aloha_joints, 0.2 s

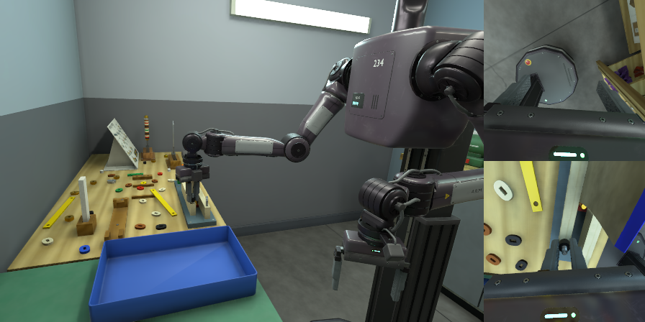R joints 29 1 2 66 -2 -95 63, 597 -245 861, 0 0 -100, -90 -43 0, 17. L joints -47 -3 2 135 8 -88 58, 222 240 850, 0 0 -100, 93 -36 0, 110. Torso joints 809. Base. Camera 577 687 1252, -16 -95 -26, -99 15 5
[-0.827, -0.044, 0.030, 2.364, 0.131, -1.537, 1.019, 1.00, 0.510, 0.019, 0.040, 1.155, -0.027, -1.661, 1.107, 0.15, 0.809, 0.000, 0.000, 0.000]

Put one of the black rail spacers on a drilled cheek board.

[-0.827, -0.044, 0.031, 2.364, 0.131, -1.537, 1.019, 1.00, 0.510, 0.019, 0.040, 1.140, -0.026, -1.646, 1.106, 0.00, 0.809, 0.000, 0.000, 0.000]
